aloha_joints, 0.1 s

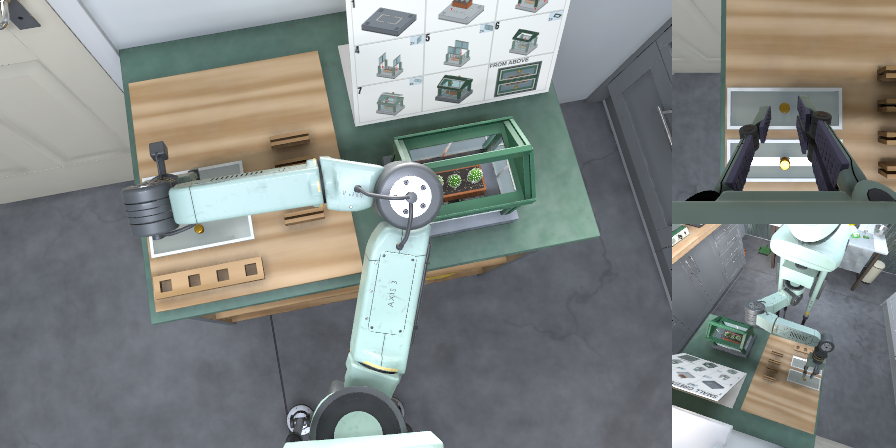R joints 22 109 -82 115 -95 88 89, 663 281 92, 44 5 -90, 12 -99 0, 32. Torso joints 584. Base. Camera 354 26 1035, 22 -2 -98, -7 -100 1
[0.381, 1.907, -1.424, 2.012, -1.660, 1.540, 1.548, 0.27, 0.584, 0.000, 0.000, 0.000]

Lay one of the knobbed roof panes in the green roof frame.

[0.380, 1.893, -1.449, 2.013, -1.684, 1.524, 1.551, 0.31, 0.584, 0.000, 0.000, 0.000]
